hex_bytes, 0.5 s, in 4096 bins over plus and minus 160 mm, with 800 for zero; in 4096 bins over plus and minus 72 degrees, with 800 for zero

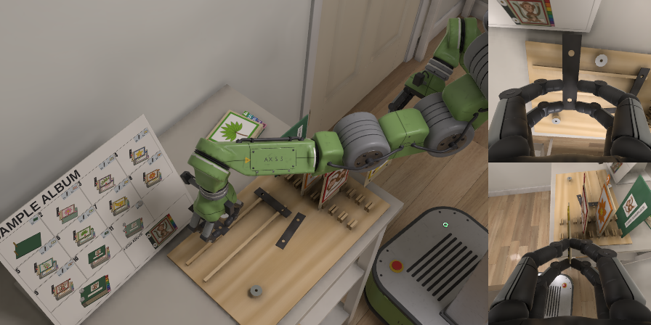R 353 1059 875, -50 69 -52, -70 4 72, 0, tips 18 -5 145, 18 6 146, -18 7 145, -18 -4 145. L -76 1142 666, -2 100 0, 64 1 77, 16, tips 18 17 130, 18 -15 130, -18 -16 130, -18 16 130. Base. Camera 1236, -1 80 59, 100 1 0

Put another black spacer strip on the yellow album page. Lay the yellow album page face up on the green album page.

612C7068F7E58D69A2FFE800800800800800800800800800800800800B20C2C6148087FA796FD5800800800800800800800800800800800800800800800
